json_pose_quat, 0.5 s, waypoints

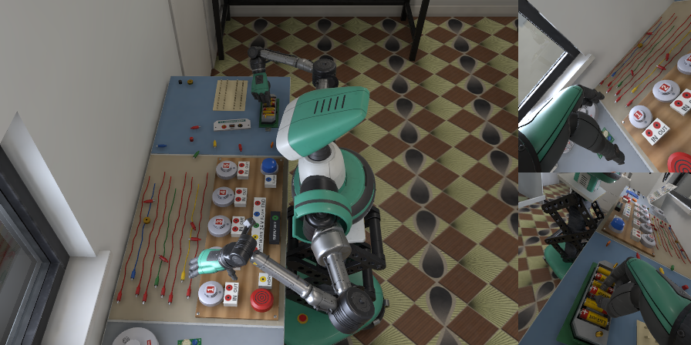R 245 -564 53, -24 6 -97, 4 100 5, 2, tips 15 36 124, 16 59 125, 7 45 63, -10 43 56, -22 42 51. L 359 375 245, 0 0 -100, -97 26 0, 96, tips 15 12 123, 21 -106 124, 4 -106 125, -13 -107 122, -28 -104 102. Base. Camera 144 1095 1563, 6 -64 -77, -100 -5 -4
{"right": {"position": [0.245, -0.564, 0.053], "rotation": [0.119, -0.016, -0.992, -0.028], "gripper": 0.002, "thumb": [0.015, 0.036, 0.124], "index": [0.016, 0.059, 0.125], "middle": [0.007, 0.045, 0.063], "ring": [-0.010, 0.043, 0.056], "little": [-0.022, 0.042, 0.051]}, "left": {"position": [0.359, 0.375, 0.245], "rotation": [0.001, -0.610, 0.793, 0.000], "gripper": 0.096, "thumb": [0.015, 0.012, 0.123], "index": [0.021, -0.106, 0.124], "middle": [0.004, -0.106, 0.125], "ring": [-0.013, -0.107, 0.122], "little": [-0.028, -0.104, 0.102]}, "base": [0.000, 0.000, 0.000]}

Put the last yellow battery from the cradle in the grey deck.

{"right": {"position": [0.246, -0.564, 0.057], "gripper": 0.004, "thumb": [0.015, 0.033, 0.124], "index": [0.016, 0.061, 0.126], "ring": [-0.011, 0.043, 0.056]}, "left": {"rotation": [-0.001, -0.615, 0.788, -0.001]}}
